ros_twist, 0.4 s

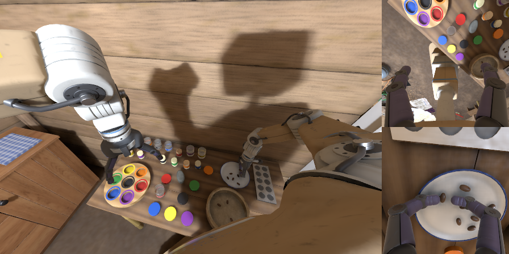R 266 -522 6, 0 0 -100, -73 68 0, 18, tips 0 -17 130, 0 17 130. L 347 -16 391, 0 0 -100, 0 -100 0, 126, tips 0 75 146, 0 -74 147. Base. Head -32 42. Camera 86 -48 743, 63 -39 -67, -53 -85 0

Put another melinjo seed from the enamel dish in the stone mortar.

right_twist: {linear: {x: -0.005, y: 0.005, z: -0.005}, angular: {x: 0.00, y: 0.00, z: 0.00}}
right_gripper: {position: 0.016}
right_thumb: {thumb_x: 0.000, thumb_y: 0.006, thumb_z: 0.000}
right_index: {index_x: 0.000, index_y: -0.006, index_z: 0.000}
left_twist: {linear: {x: 0.000, y: 0.000, z: 0.000}, angular: {x: 0.00, y: 0.00, z: 0.00}}
left_gripper: {position: 0.126}
left_thumb: {thumb_x: 0.000, thumb_y: 0.000, thumb_z: 0.000}
left_index: {index_x: 0.000, index_y: 0.000, index_z: 0.000}
cmd_vel: {linear: {x: 0.000, y: 0.000}, angular: {z: 0.000}}
head: {pan: 0.00, tilt: 0.00}
